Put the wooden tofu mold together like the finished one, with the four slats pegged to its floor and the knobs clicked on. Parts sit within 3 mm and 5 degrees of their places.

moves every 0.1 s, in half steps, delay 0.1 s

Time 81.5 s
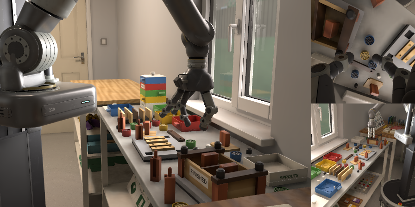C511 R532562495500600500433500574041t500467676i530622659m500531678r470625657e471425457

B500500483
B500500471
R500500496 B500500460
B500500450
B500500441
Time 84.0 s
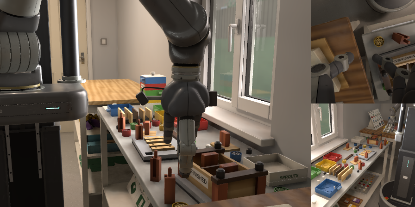C511 R513562411500600500501500600041t500467676i530622659m500531678r470625657e443425425

B438500500
B436500500
B436500500
B438500500
B442500500
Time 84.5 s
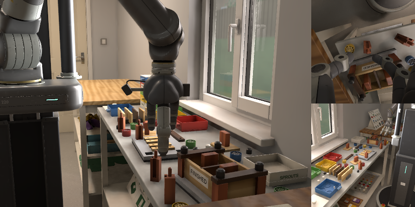C511 R503562443500600500501500600041t500467676i530622659m500531678r470625657e433424457

B449500500
B457500501
B467500501
B478500500
B490500500
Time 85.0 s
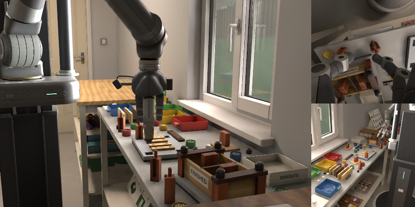C511 R494562469500600500501500600041t500467676i530622659m500531678r470625657e424424482

B499500504
B501500514
B500500526
B500500538
R500500504 B500500548
